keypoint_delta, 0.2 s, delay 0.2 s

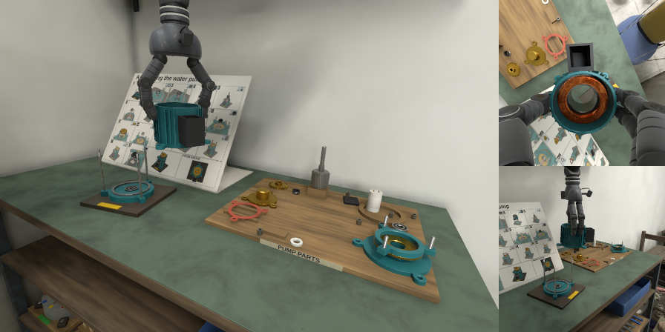R -161 59 593, 2 100 -4, -87 0 -49, 94, tips 0 -57 177, 15 58 178, -15 60 178. Base. Camera 303, 1 30 95, 100 -4 0

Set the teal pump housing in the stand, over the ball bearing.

R405494521491499426493499564t500529496i500478499m500477499 B500500500
